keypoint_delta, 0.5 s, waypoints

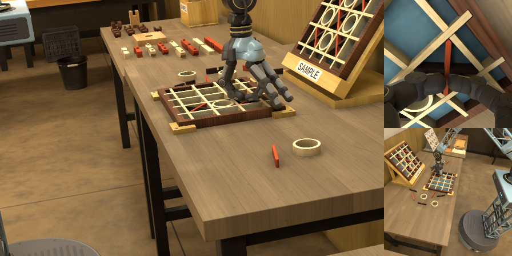R 106 478 1540, 0 100 -6, 84 -3 -54, 1, tips 0 -15 159, 30 115 165, 0 10 161, -30 109 169. Camera 508, -3 34 94, 100 9 0

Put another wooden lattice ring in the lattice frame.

R518463449492500507513499493t500495499i500509492m500507499r500515489
